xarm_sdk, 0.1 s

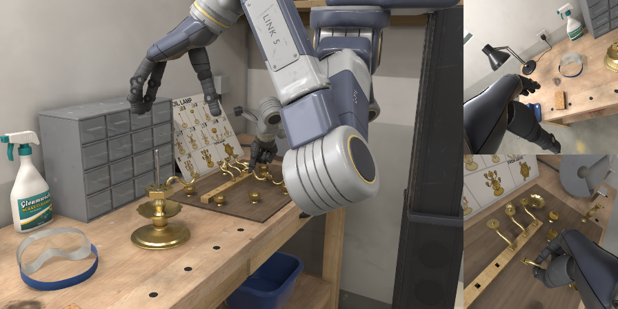R 380 -346 88, 31 14 -94, -1 -99 -15, 0, tips 15 37 124, 16 56 125, 7 45 63, -10 43 56, -22 42 51. L 321 373 414, 0 0 -100, -100 0 0, 96, tips 15 12 123, 21 -106 124, 4 -106 125, -13 -107 122, -28 -104 102. Base. Camera 47 1016 536, 27 -92 -28, -96 -28 0
right.set_servo_cartesian([379.7, -346.4, 87.9, -171.2, -17.6, -3.2])
right.set_gripper_position(0)
right.move_thumb(14.6, 37.1, 123.6)
right.move_index(16.4, 55.6, 124.9)
right.move_middle(6.7, 44.7, 62.9)
right.move_ring(-10.2, 42.8, 56.0)
right.move_little(-21.8, 41.5, 51.2)
left.set_servo_cartesian([321.4, 372.9, 413.5, 179.9, -0.1, -90.0])
left.set_gripper_position(850)
left.move_thumb(15.0, 12.0, 123.1)
left.move_index(21.1, -105.7, 124.2)
left.move_middle(4.0, -106.2, 125.3)
left.move_ring(-12.5, -106.9, 121.5)
left.move_little(-28.1, -104.4, 102.2)
base.move(0.0, 0.0, 0.0)

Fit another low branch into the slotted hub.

right.set_servo_cartesian([397.9, -313.6, 101.4, -171.0, -16.4, 10.7])
right.move_thumb(16.9, 52.4, 118.2)
right.move_index(19.0, 40.4, 118.5)
right.move_middle(6.7, 44.7, 62.7)
right.move_ring(-10.3, 43.4, 55.7)
right.move_little(-21.4, 41.5, 51.1)
left.set_servo_cartesian([321.9, 372.9, 413.4, 179.9, -0.1, -90.0])
base.move(-0.3, -0.1, 0.0)
